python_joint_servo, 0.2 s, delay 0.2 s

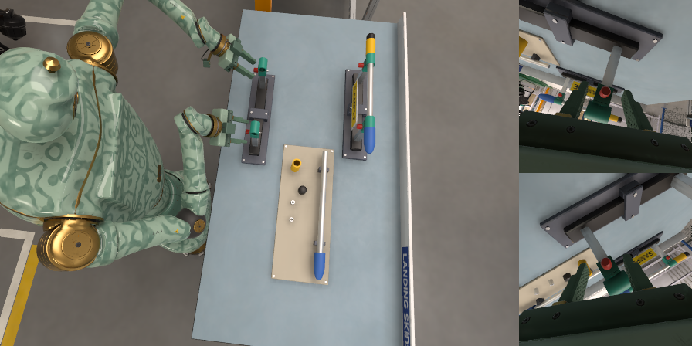R joints 49 -8 -70 104 44 -127 135, 434 124 1005, 69 16 -71, 14 93 35, 55. L joints 82 89 -99 126 47 -36 69, 467 366 1002, 73 -18 -66, 15 98 -11, 53. Torso joints 369. Base. Camera 470 -287 1933, 1 27 -96, 100 -4 0
right.servo_j([0.847, -0.133, -1.228, 1.806, 0.770, -2.208, 2.357])
right.gripper.move(0.055)
left.servo_j([1.429, 1.556, -1.733, 2.198, 0.823, -0.631, 1.199])
left.gripper.move(0.053)
torso.move(0.369)
base.move(0.000, 0.000, 0.000)

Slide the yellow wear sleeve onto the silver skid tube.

right.servo_j([0.814, -0.066, -1.120, 2.003, 0.949, -2.403, 2.276])
right.gripper.move(0.054)
left.servo_j([1.476, 1.589, -1.660, 2.336, 0.947, -0.832, 1.079])
